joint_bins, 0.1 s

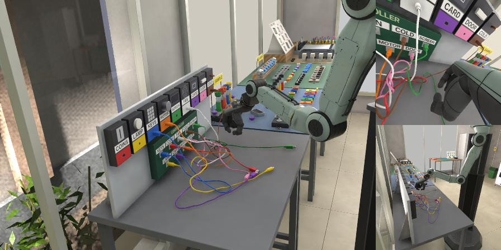R joints 78 11 95 3 -69 2, 239 -553 928, 8 2 -100, 20 -98 -1, 7, tips 22 38 129, 24 75 131, 8 52 90, -14 48 80. Torso joints 778. Base. Camera 825 767 1550, -26 -89 -36, -95 31 -8

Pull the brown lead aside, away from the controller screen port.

130 130 126 133 127 123 15 128 128 128 128 128 128 128 128 128 128 128 128 128 128 128 128
